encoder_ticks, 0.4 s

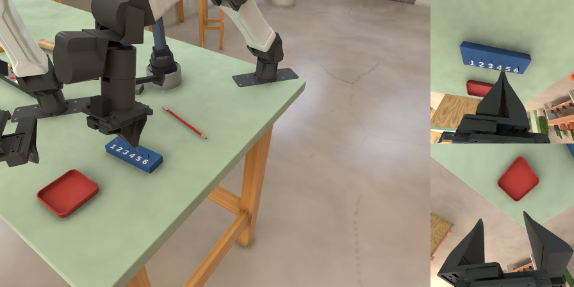R joints 0 21 78 78 89 -2, 397 -297 128, 7 2 -100, -4 100 1, 75. L joints 59 44 59 61 93 10, 312 -110 51, 19 -20 -96, 74 67 1, 0. Camera 792 -89 451, -71 22 -67, 29 96 1
2052,2285,2932,2931,3061,2025,75,2715,2551,2716,2744,3110,2162,0

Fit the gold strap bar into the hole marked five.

2052,2285,2932,2931,3061,2025,75,2698,2541,2739,2733,3102,2145,0
